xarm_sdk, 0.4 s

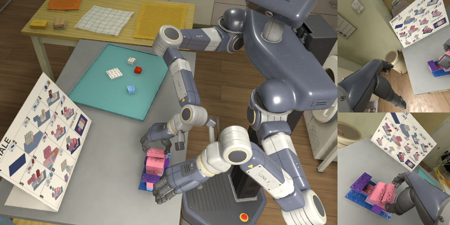R 421 155 111, 0 -1 -100, 95 -30 0, 56, tips 16 12 124, 24 85 125, 6 81 125, -10 43 56, -22 41 51. L 391 405 281, 0 0 -100, -100 0 0, 96, tips 15 12 123, 21 -106 124, 4 -106 125, -13 -107 122, -28 -104 102. Base. Camera 508 794 1034, -13 -66 -74, -99 13 5
right.set_servo_cartesian([421.0, 154.9, 110.6, 179.7, 0.6, 72.6])
right.set_gripper_position(496)
right.move_thumb(15.8, 12.1, 124.4)
right.move_index(23.6, 84.9, 125.4)
right.move_middle(6.5, 81.4, 125.2)
right.move_ring(-10.0, 43.1, 56.2)
right.move_little(-21.8, 41.5, 50.8)
left.set_servo_cartesian([390.7, 404.7, 280.5, 179.8, -0.2, -90.0])
left.set_gripper_position(850)
left.move_thumb(15.1, 12.0, 123.1)
left.move_index(21.1, -105.7, 124.2)
left.move_middle(4.0, -106.2, 125.3)
left.move_ring(-12.5, -106.9, 121.5)
left.move_little(-28.1, -104.4, 102.2)
base.move(0.0, 0.0, 0.0)

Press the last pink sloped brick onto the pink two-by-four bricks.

right.set_servo_cartesian([417.7, 154.7, 114.0, 176.4, 6.3, 71.4])
right.set_gripper_position(363)
right.move_thumb(18.4, 39.2, 119.3)
right.move_index(22.1, 69.4, 123.8)
right.move_middle(6.3, 69.4, 122.5)
right.move_ring(-10.1, 43.4, 56.1)
right.move_little(-21.4, 41.5, 50.8)
left.set_servo_cartesian([390.7, 404.8, 280.5, 179.8, -0.2, -90.0])
